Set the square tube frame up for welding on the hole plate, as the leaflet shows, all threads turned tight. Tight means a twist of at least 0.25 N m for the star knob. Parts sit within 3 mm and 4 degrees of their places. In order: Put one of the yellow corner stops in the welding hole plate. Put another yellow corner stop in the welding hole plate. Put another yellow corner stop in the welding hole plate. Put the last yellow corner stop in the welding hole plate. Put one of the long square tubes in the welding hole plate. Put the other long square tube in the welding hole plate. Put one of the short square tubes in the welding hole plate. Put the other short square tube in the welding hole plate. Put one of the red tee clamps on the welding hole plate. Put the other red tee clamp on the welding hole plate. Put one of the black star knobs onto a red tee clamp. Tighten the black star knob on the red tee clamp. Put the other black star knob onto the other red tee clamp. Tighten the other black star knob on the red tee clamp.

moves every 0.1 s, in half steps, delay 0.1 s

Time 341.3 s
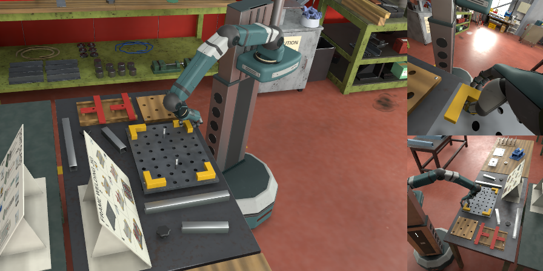C538 R509786636484592536596506527043t514519624i524574626m507581625e542687657

Rt501500500m500493500
Rm500490500
Rt501501500
R500490500t501494500i500505499m500502499
R500472500
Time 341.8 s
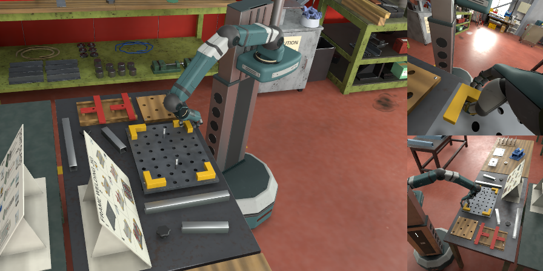C538 R509786636484592536596506527041t515519624i524574626m507576626e542686657

R500448500t500493500i500505500
R500428500
R498424497499502503500t500500501
R495434489498504508500t500502500
R489454474497510517500
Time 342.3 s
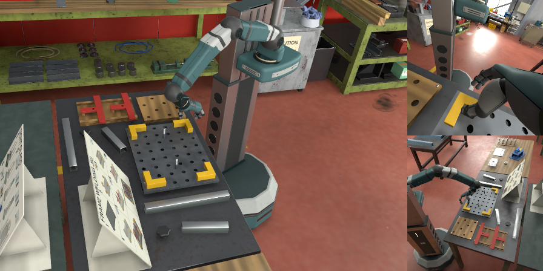C538 R509771635482592536596508526052t515512625i524580625m507580625e545675660

R481476455493518529500
R471494433485530542500
R462500410479540554500
R459502395471550556500
R459502387462554555500
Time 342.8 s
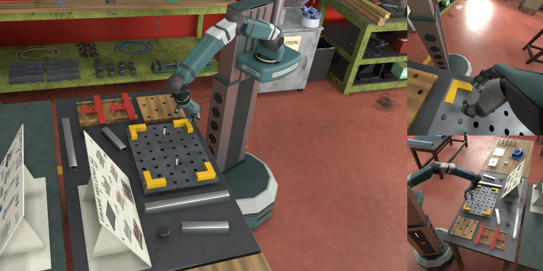C538 R501766618460586533590543499050t515514624i524580625m507580625e549673658

R462502385456556549500
R464500381450558544500
R468502379444558536500
R471500379440556529500
R476500376435554523500
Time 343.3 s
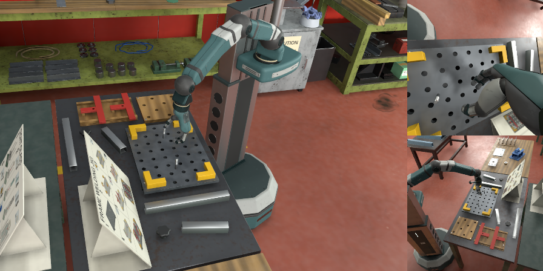C538 R491766587444579525552558437050t515514624i524580625m507580625e553674654

R480500375431552516500
R487500383432546510500
R492500394436536505500
R497506417448526502500
R499516442462516502500
